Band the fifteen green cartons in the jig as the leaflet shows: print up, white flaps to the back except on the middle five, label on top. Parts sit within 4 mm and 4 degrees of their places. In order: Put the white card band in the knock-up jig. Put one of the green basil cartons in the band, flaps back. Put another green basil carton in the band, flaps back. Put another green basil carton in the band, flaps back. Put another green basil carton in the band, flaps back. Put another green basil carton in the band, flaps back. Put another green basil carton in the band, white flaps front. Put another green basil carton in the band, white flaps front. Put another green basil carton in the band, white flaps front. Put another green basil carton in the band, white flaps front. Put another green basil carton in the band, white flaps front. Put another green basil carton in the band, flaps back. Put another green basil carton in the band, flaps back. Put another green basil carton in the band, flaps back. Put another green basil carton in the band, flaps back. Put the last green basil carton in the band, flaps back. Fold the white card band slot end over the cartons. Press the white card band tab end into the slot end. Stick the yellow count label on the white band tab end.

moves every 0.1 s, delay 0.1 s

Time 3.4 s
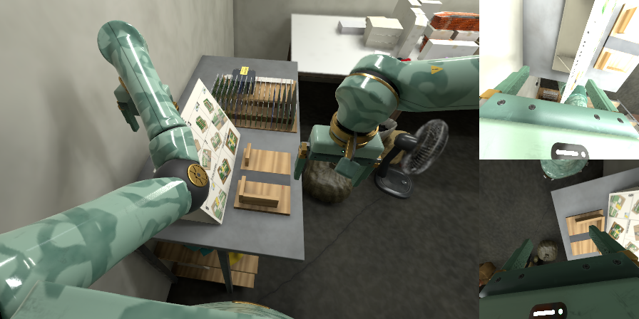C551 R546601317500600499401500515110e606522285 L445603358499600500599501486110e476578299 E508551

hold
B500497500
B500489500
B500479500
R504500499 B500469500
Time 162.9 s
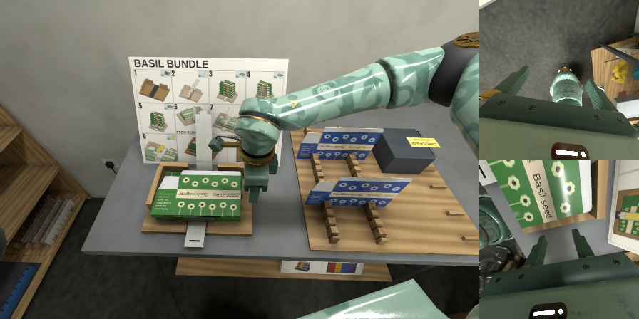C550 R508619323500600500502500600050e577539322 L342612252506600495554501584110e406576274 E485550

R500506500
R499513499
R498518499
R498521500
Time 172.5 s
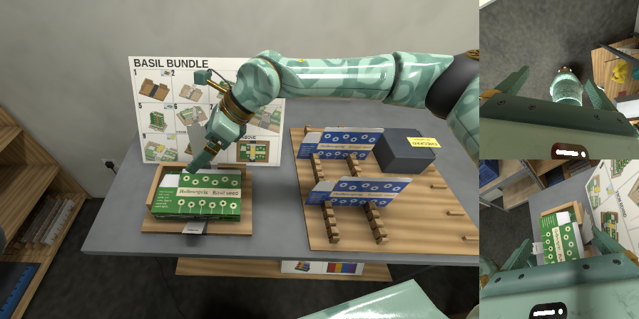C550 R475594331438578491504515599110e580544321 L342612252506600495554501584110e406575274 E485550

R499503474517500484500
R499509475518501484500
R499511476518501484500
R499514477517502484500
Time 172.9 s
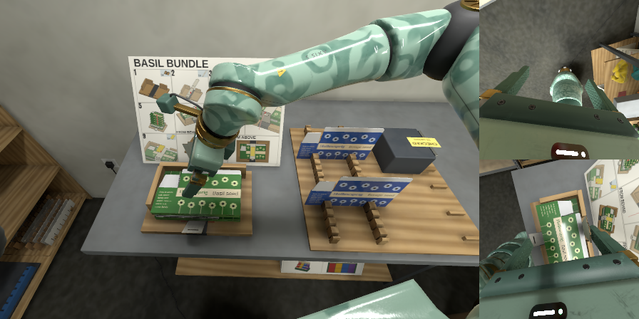C550 R475595320460590514504487599110e569530323 L342612252506600495554501584110e406575274 E485550

R499518479517504484500
R500521481518505485500
R500524481518506485500
R500528481518506486500
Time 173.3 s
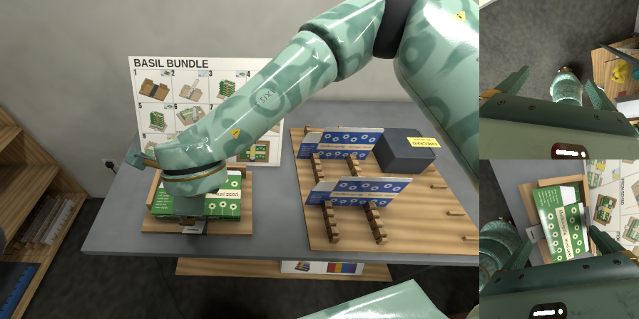C550 R475604311483590540503460592110e545522321 L342612252506600495554501584110e406575274 E485550

R499530482517506488500
R499526485513505491500
R500520490508503495500
R501516498503501497500
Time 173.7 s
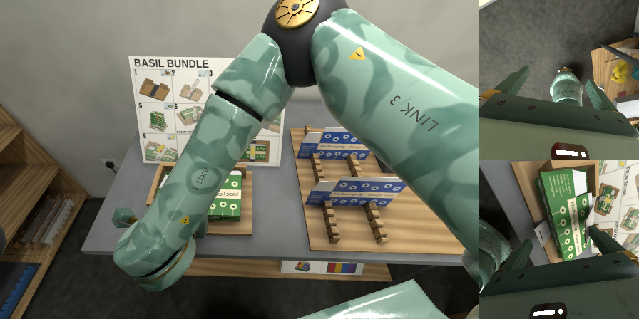C550 R475616305500580560502440580110e517525311 L342612252506600495554501584110e407575274 E485550

R501512505500500499478
R501510508496500500500
R501509509494500500460
R500507509
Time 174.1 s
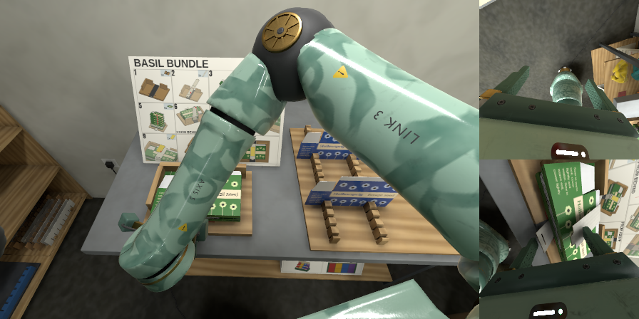C550 R475621307502581559502441581074e515529310 L342612252506600495554501584110e407575274 E485550

R501505508498500500481
R501503506500500500500
R500500505501500500491
R500499503503500500500
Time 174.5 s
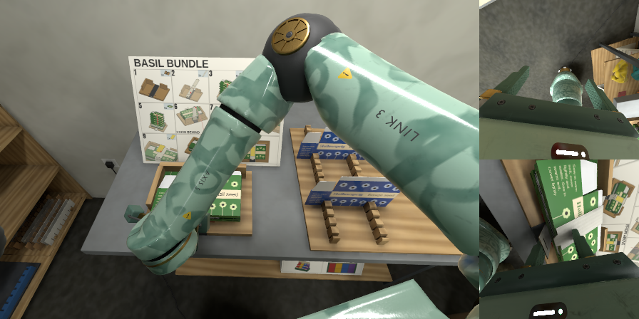C550 R475623311502582557502443582041e518531313 L342612252506600495554501584110e406575274 E485550

R500499502505500501496
R500500501
R500501501502500500500
R500501502500500500500
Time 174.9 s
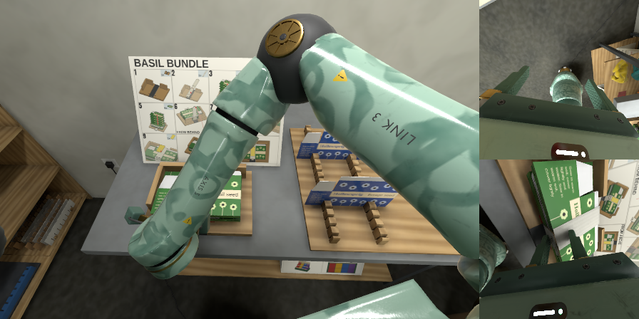C550 R475623311502579561502439579037e516531312 L342612252506600495554501584110e406575274 E485550

R500500503498500500500
R501501504501500500497
R501502503507500500500
R501503501514500499490
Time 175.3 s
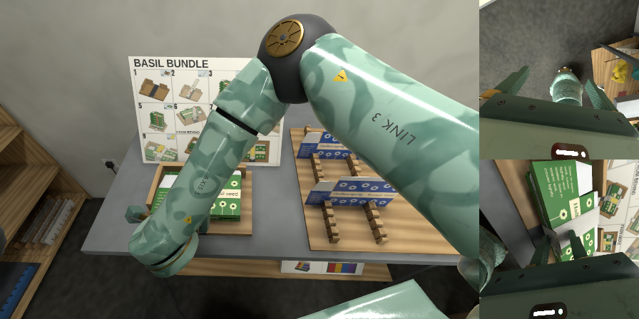C550 R475623312502578562502438578036e516531312 L342612252506600495554501584110e406575274 E485550

R500503499519500499500
R500502500514500500504e479509483
R500501502504500500514
R501500502492500500500
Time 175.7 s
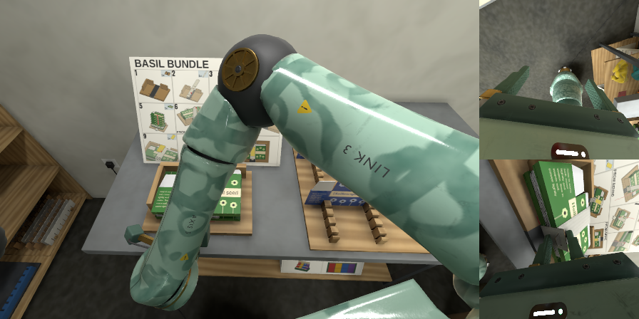C550 R475624312502563577501423563043e506533304 L342613253506600495554501584110e407576274 E485550

R501496499483500500519
R500488496481500501500
R500484494484500501500
R500488496491500500500
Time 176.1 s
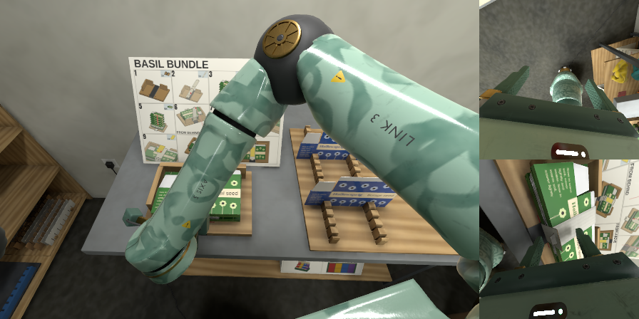C550 R475621311502579561502439579064e515531311 L342613252506600495554501584110e406576274 E485550

R500496498497500500500
hold
hold
R510482501498500500493e516488507
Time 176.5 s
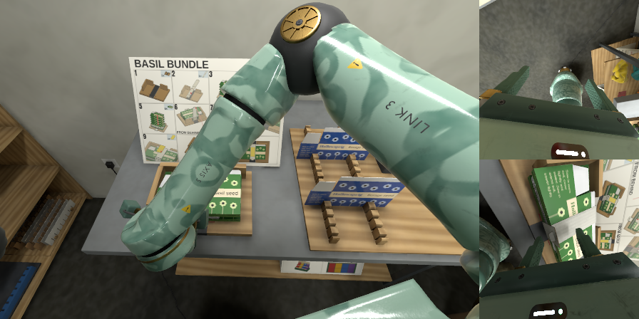C550 R475619310502582557502443582064e519529313 L342613252506600495554501584110e407576274 E485550

R520464503495500500500
R533461508493500500500
R543467513493501500500
R549475518493501500500
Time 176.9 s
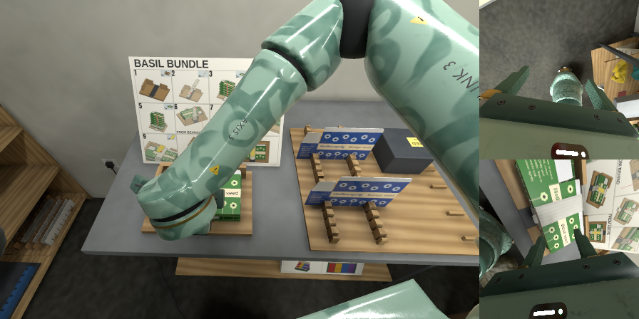C550 R488603313501587549502451587057e539517319 L342612252506600495554501584110e406575274 E485550

R552483521493501500500
R555488522492501500500
R556489523493500500500
R555490523493500500500
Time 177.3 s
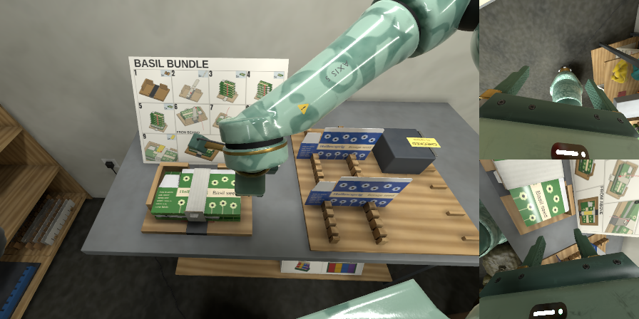C550 R511597323501592539503461592057e572513319 L342612252506600495554501584110e406575274 E485550

R555490522493501499500
R554490522493501499500
R554491522493501500500e558511470
R556492521493501500500e555521468
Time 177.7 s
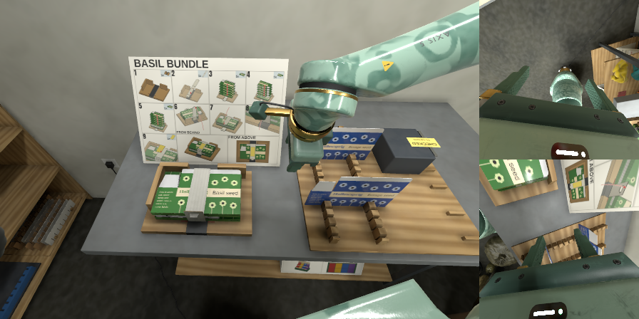C550 R531594331500595530504470595057e595513311 L342612252506600495554501584110e406575274 E485550

R557494520494501499500e548526468
R557496519495501499500e540526468
R558497518495501499500e532522469
R558499517495501499500
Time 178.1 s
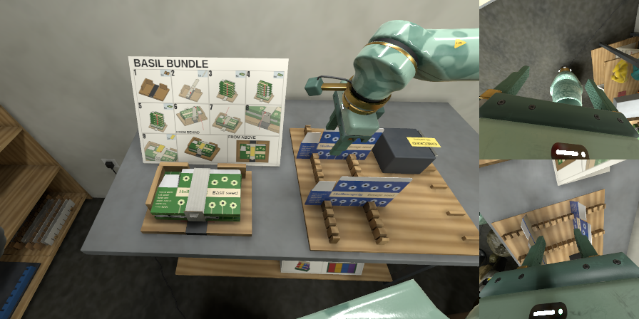C550 R559591341500598520505480598057e620526292 L342612252506600495554501584110e406575274 E485550

R558500516495501499500
R558499516495501499500
R559499516495501499500
R558500515495501499500
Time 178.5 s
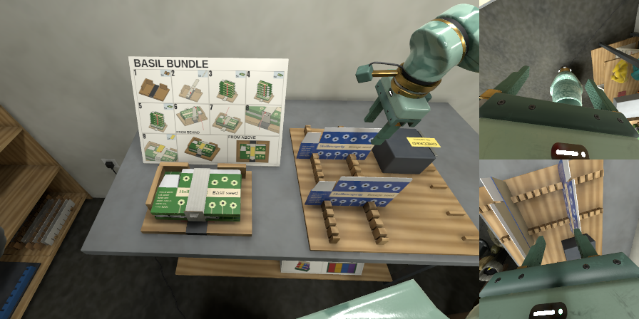C550 R581591347499599514505486599057e626531284 L342612252506600495554501584110e406575274 E485550

R558500516495501499500
R558499516495500499500
R558500516496500499500
R557504515496501499500
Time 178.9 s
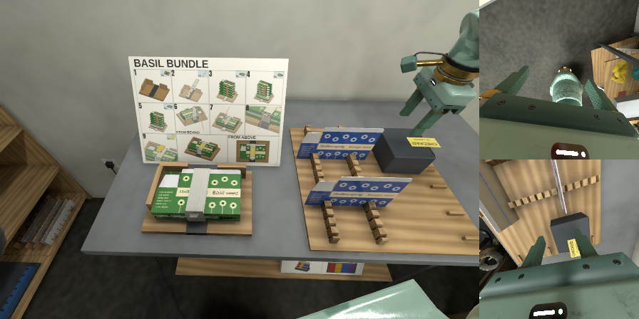C550 R606591354499600506505494600057e628533281 L342612252506600495554501584110e406575274 E485550

R556509514496501499500
R553519512497501499500
R548529509498500498500
R536530505499500498500
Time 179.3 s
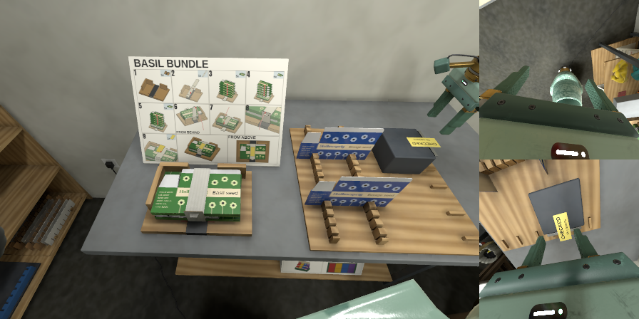C550 R630598359499600501506499600057e625533286 L342612252506600495554501584110e406575274 E485550

R524525502
R512514501
R503504501
hold
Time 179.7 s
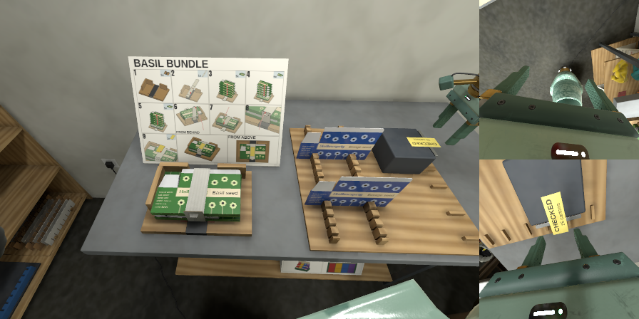C550 R639607360500600500506500600057e622536291 L342612252506600495554501584110e406575274 E485550

hold
R500500500
hold
R500502499
R500506500
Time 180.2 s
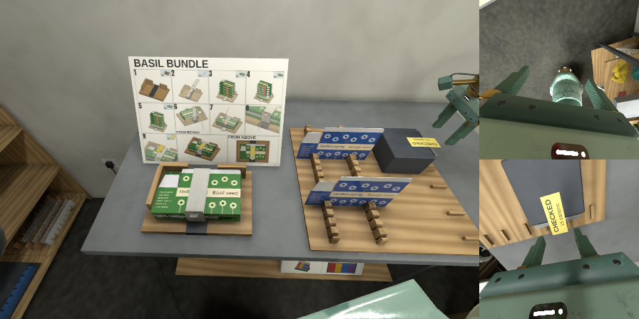C550 R639607360500600500506500600057e622536291 L342612252506600495554501584110e406575274 E485550

R500511500500499500500
R500514500500498500500
R500514500
R500512500500499500500
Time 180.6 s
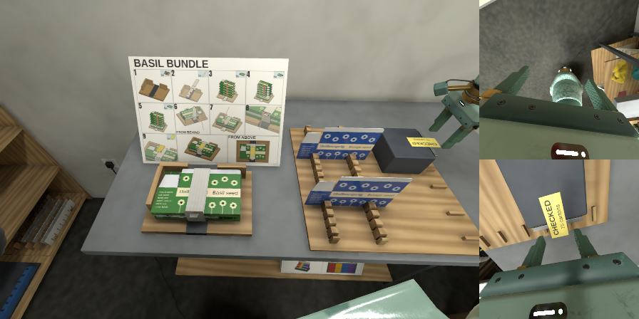C550 R639612360500600500505500600057e621537292 L342612252506600495554501584110e406575274 E485550

R500508500
R500504500
R500502500500500500476
hold
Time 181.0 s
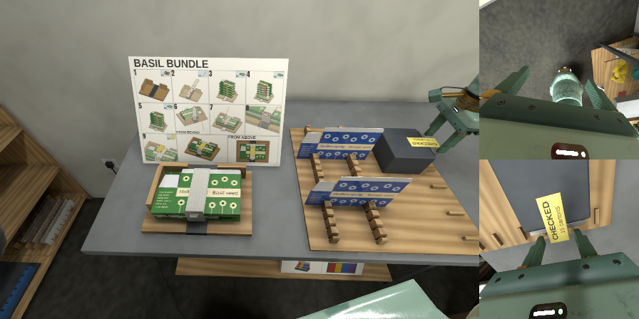C550 R639616360500600500504500600057e620539294 L342612252506600495554501584110e406575274 E485550

hold
hold
R499491499
R498476499500501500496
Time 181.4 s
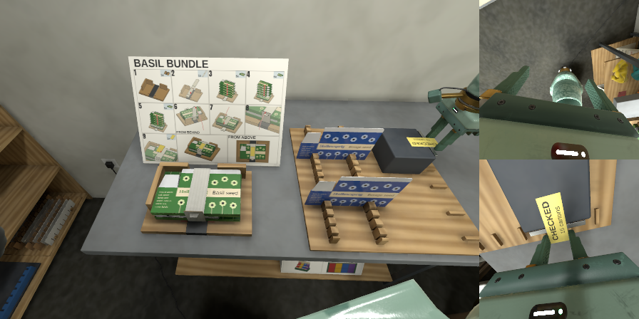C550 R639616360500600500504500600036e620539294 L342612252506600495554501584110e406575274 E485550

R490463497500505500500
R478456493500510500500
R465460489500513500500
R453472485500515501500
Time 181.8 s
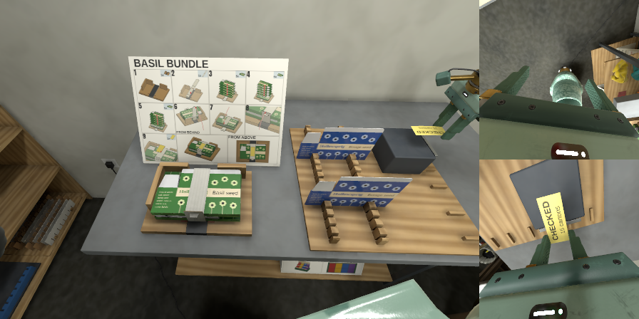C550 R634602359500600500511500599036e624534288 L342612252506600495554501584110e406575274 E485550

R446485482499516501500
R443494479499516501500
R442499479499515501500
R442500479499514501500
